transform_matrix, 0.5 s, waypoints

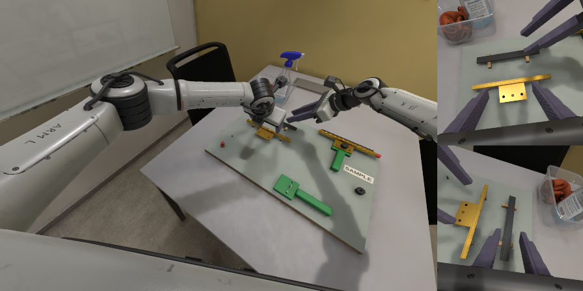R 712 -222 93, 44 49 -76, 85 -49 18, 40. L 636 -107 96, 50 -28 -82, -50 -87 -1, 92. Base. Camera 146 12 524, 63 10 -77, 16 -99 0
right matrix: 0.282 0.855 0.435 0.712 0.725 -0.487 0.487 -0.222 0.628 0.178 -0.757 0.093; gripper: 0.040
left matrix: 0.705 -0.500 0.503 0.636 -0.414 -0.866 -0.279 -0.107 0.575 -0.012 -0.818 0.096; gripper: 0.092
base: 0.000 0.000 0.000

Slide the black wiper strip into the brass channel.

right matrix: 0.283 0.855 0.434 0.720 0.722 -0.488 0.491 -0.213 0.631 0.175 -0.755 0.060; gripper: 0.037
left matrix: 0.709 -0.493 0.504 0.646 -0.409 -0.870 -0.274 -0.114 0.574 -0.012 -0.819 0.062; gripper: 0.084
